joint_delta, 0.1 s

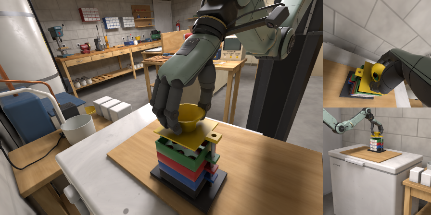R joints 18 42 78 -5 -84 7, 786 -221 197, 0 0 -100, 90 -44 0, 49, tips 20 24 148, 28 94 149, 5 90 150, -16 87 145. Torso joints 697. Camera 1037 -111 373, -72 -51 -46, -53 84 -10

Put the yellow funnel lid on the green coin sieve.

R498491502496511501485t501516497i499486499m500495499r500501500
